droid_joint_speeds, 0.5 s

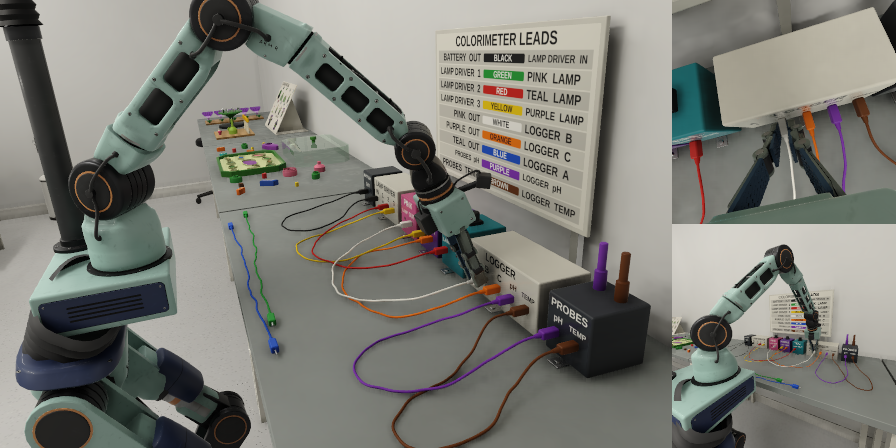R joints 31 40 14 96 0 22 -21, 636 -192 839, 42 -1 -91, -2 -100 0, 13. Torso joints 282. Base. Camera 160 -967 1266, 25 91 -33, 95 -29 -7

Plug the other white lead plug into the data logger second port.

[0.01, -0.02, 0.00, 0.03, 0.00, -0.01, -0.01, 0.79, 0.000, 0.001, 0.000, 0.001]
